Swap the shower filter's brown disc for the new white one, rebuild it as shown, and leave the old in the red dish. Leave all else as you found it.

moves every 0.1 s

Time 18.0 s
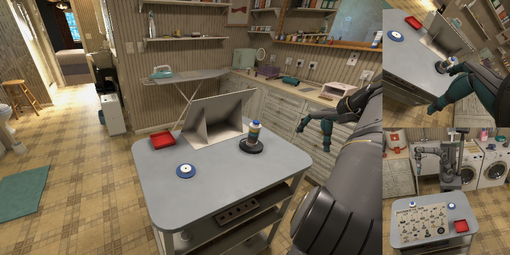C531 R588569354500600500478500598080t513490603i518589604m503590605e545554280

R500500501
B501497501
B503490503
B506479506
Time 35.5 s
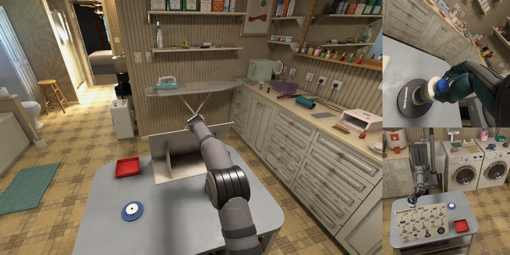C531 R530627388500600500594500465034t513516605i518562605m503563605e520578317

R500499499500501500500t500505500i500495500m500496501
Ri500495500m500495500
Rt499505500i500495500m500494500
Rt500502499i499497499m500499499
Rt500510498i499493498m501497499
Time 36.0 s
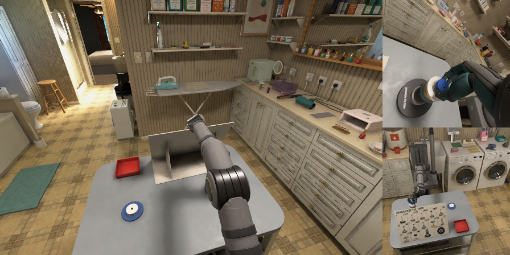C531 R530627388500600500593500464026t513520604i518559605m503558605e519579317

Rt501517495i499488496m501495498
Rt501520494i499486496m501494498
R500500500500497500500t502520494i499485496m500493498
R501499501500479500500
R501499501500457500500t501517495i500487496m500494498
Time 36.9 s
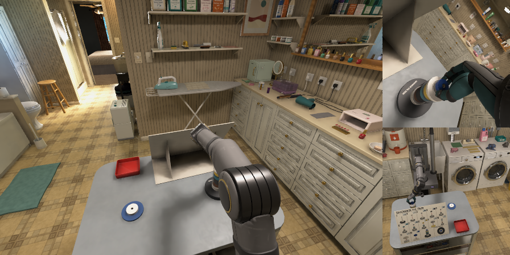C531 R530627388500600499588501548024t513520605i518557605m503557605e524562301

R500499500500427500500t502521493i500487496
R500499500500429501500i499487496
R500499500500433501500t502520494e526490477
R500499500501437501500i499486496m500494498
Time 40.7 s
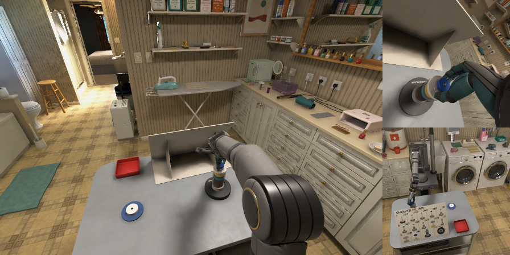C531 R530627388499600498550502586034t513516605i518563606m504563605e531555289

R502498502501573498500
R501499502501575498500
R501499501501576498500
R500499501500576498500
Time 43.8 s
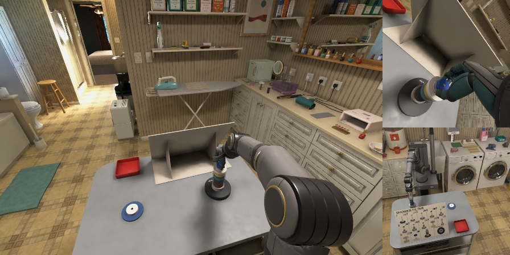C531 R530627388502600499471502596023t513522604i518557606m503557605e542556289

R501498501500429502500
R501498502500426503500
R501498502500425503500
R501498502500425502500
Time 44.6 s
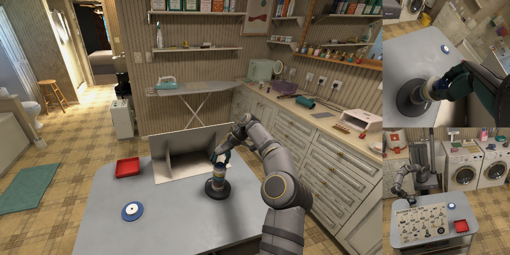C531 R530627388500600501402500481025t516520605i518558606m503557605e554585318

R500499500499496500500t498498500i500501500m500502500
Rt498498500i500501500m500503500
Rt498496500i500504500m500505500
Rt498496499i500504499m500504500
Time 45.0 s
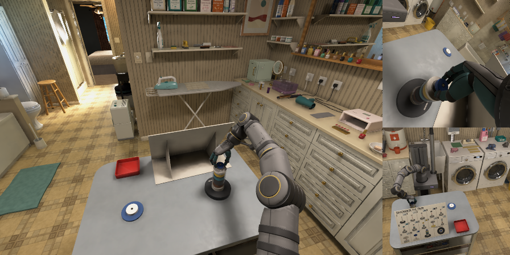C531 R530627388500600500403500477031t514517605i518561606m503560605e553587319

Rt499498499
Rt499500500i500501500
hold
Ri500499500
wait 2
R500499500500523500500
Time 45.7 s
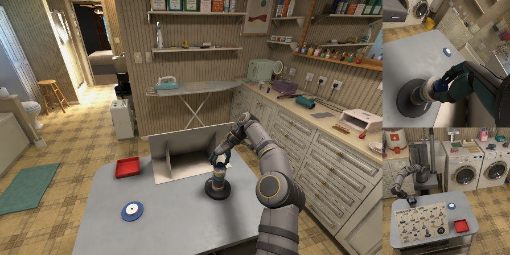C531 R530627388500600500403500477034t513515605i518562605m503563605e553587319

R500499500500546500500
R501499499500566500500
R501500498500573500500
R501501499500575500500
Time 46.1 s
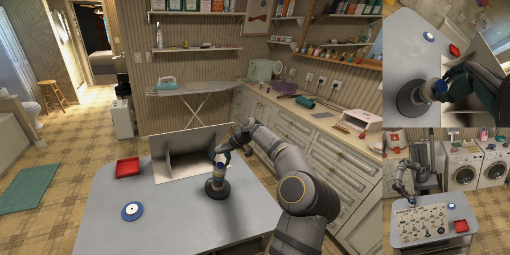C531 R530626388500600500406501533034t513516605i518562605m503563605e558572305

R501501499500576500500
R502501499501573500500
R502501499501570499500
R501499500501565499500
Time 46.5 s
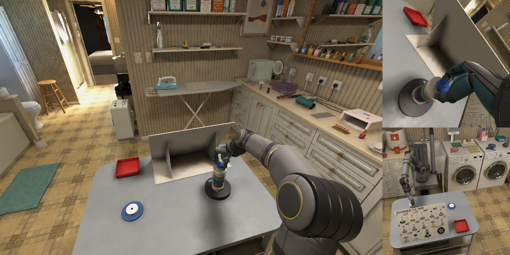C531 R530627388500600498451502587034t513515605i518562605m503563605e545558291

R500498501501562500500
R500497501502560500500
R500498501502562499500
R501497502502565498500
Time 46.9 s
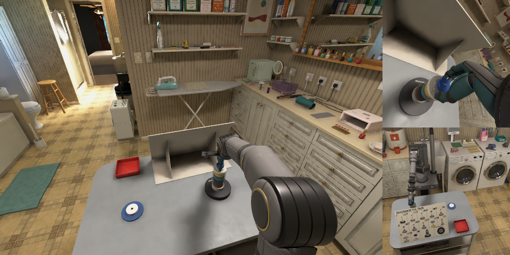C531 R530627387499600498525502597034t513515605i518563605m503563605e533555288

R501497503502570498500
R502498503502573498500
R501498502501575498500
R501499501500575498500
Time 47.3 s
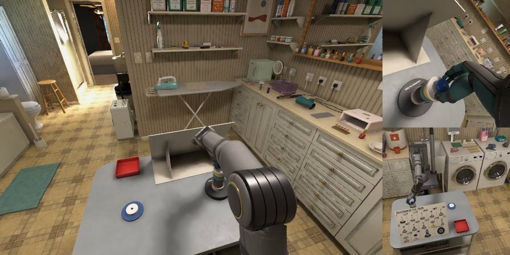C531 R530627388498600500586502551034t513515605i518563605m503563605e526560298

R500499500500576498500e482548557
R500500499499573498500
R499501499499555499500
R500501499499532499500
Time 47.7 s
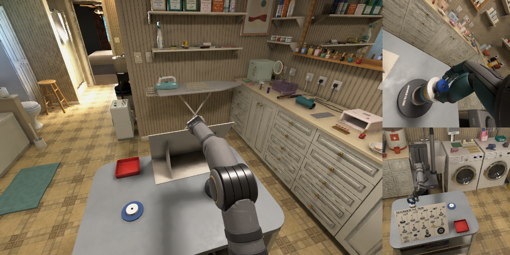C531 R530627388499600500597501475034t513515605i518563605m503563605e521575315

hold
Rt500503500i500498500m500498500
Rt500506500i500496500m500495500
R500500500
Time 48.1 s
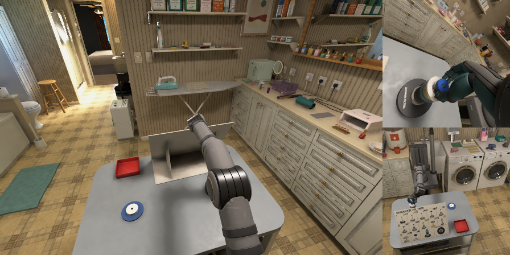C531 R530627388500600500593500464030t513518605i518561605m503561605e520579318

Rt500505500i500496500m500495500
Rt500500499i500496500m500496500
Rt500504499i499498500m500499500
Rt501513497i499494499m500498499
Rt502521494i499490497m500496498
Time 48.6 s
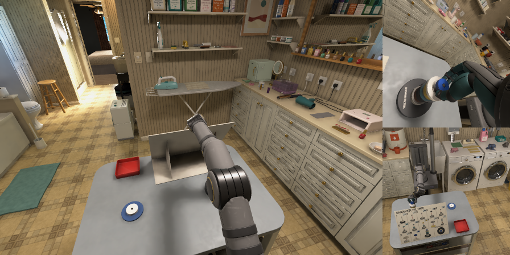C531 R530627388500600500593500464024t513521604i518558605m503557605e520579318

R501499500500497500500t502522493i500488496m500494497
R501499500500479500500i500487496m501493498
R502498500500457500500
R502498500500438501500
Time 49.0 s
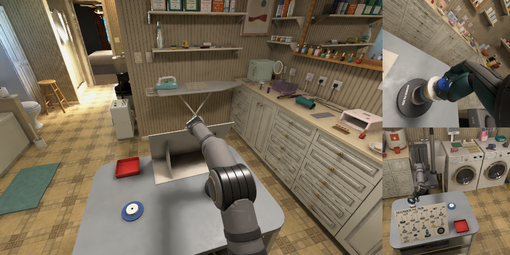C531 R530627388500600500599500490023t512522604i518558605m504557605e521574314

R501498500500429501500
R501498500500426501500
R501498500501425500500
R501498500501426500500
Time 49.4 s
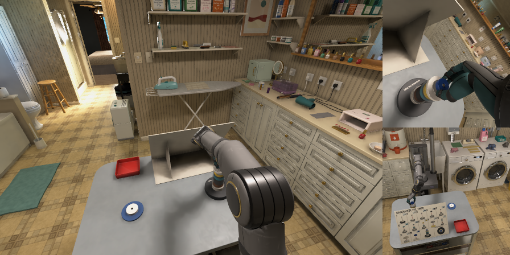C531 R530627388500600499576501565023t512521604i519557605m504556605e526559297

R500499500501429501500
R500499500500433501500
R500499501500437501500e527496488
R500499501501440500500
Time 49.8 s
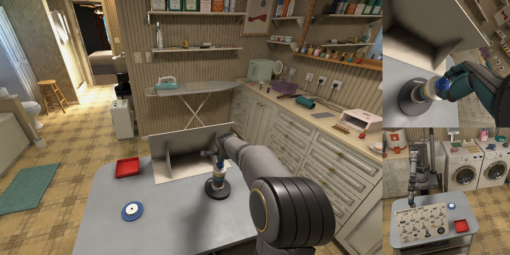C531 R530627387500600498512502599023t513522604i519558605m504557605e533555288

R500499501501440501500
R500499501501438501500
R500498501500433502500
R499498501500429502500
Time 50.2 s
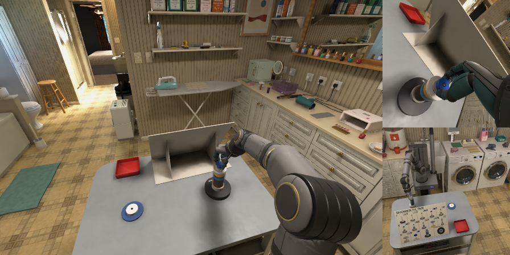C531 R530627388502600499446502584023t513522604i519558605m504557605e545558291

R499497501500426503500e549545544
R499498501500425502500
R499498501500425502500
R499498501500426501500t502518495i499489497m500495498
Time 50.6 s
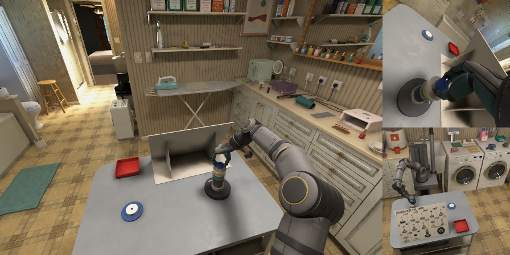C531 R530627388501600501401501516023t513521604i519558605m504556605e558573306

R500499500499444501500t501508498i499495499m500498499
R500499499499467500500t499500500i500501500m500501500
R500499498499487500500t498499500i500501500m500502500
Rt498498500i500501500m500502500
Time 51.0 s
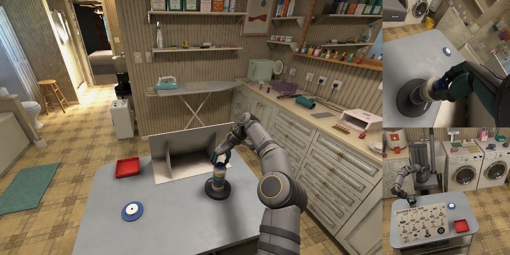C531 R530627388500600500403500477027t514519605i519560605m504558605e554586319

Rt499498500i500502500m500503500
Rt499497500i500504500m500504500
Ri500503500m500504500
Rt500497500i500501500
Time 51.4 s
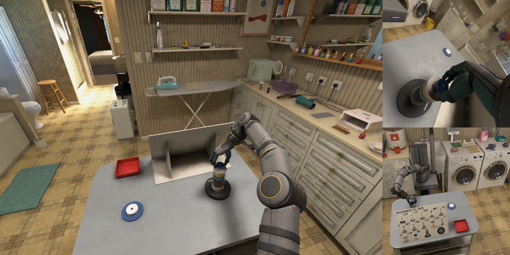C531 R530626388500600500403500477034t513516605i519563605m504562605e554586319

Rt500499500
hold
Ri499500500
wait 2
R500499501500523500500
R500499501500546500500
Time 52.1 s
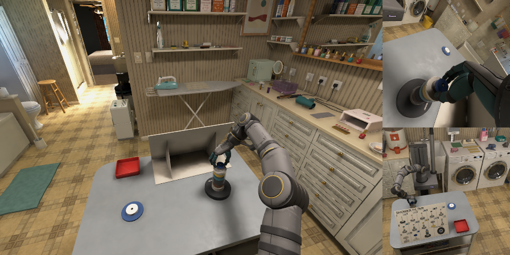C531 R530626388500600500401500487034t513516605i518563605m504563605e554586318

R500499499500566500500
R501500498500573500500
R501501498500575500500
R501501499500575500500
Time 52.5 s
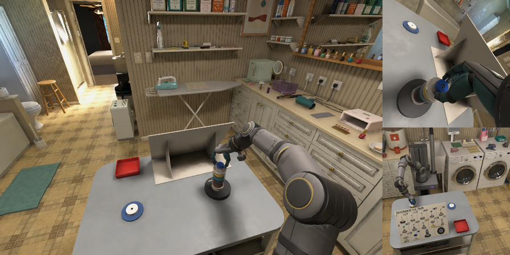C531 R530626388501600499415501552034t513516605i518563605m504563605e556567300

R501501500500573500500
R501501500501570500500
R501500500501566500500
R500498500502562500500
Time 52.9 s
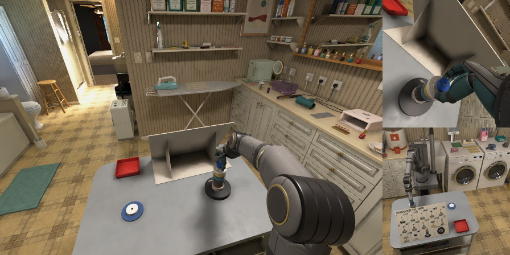C531 R530627388500600498485502599034t513516605i518563605m504563605e541556289

R500497500501560499500
R500497501501561499500
R501497502501565498500
R501498503502570498500
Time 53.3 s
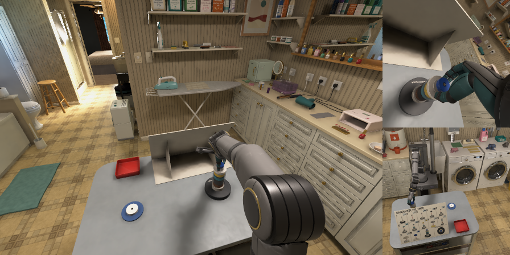C531 R530627387498600498550503586034t513516605i518563605m504563605e531555289

R501498502502573497500
R501499502501575497500
R501499501501575498500e480537553
R500500500500575498500
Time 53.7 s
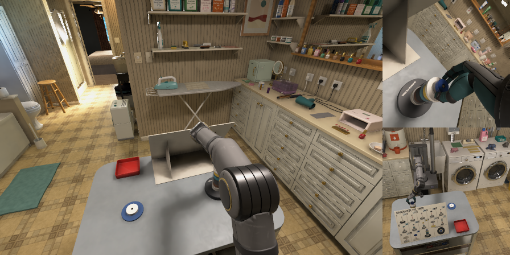C531 R530626388499600500597501522034t513516605i518563605m504563605e524563302

R499500500500573499500
R499500499499554499500
R499501499499532499500
hold
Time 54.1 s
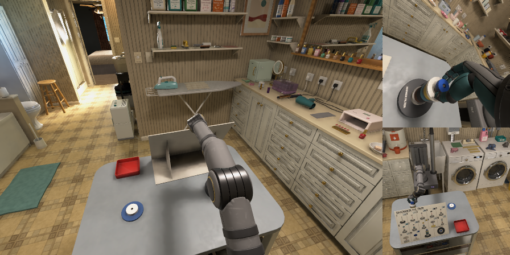C531 R530627388500600500594500466034t513516605i518563605m504563605e520577317

R500500499t500503500i500498500m500498500
Rt500506500i500495500m500495500
Ri500495500m500495500
Rt500505500i500495500m500495500
Rt500503499i500497499m500499499
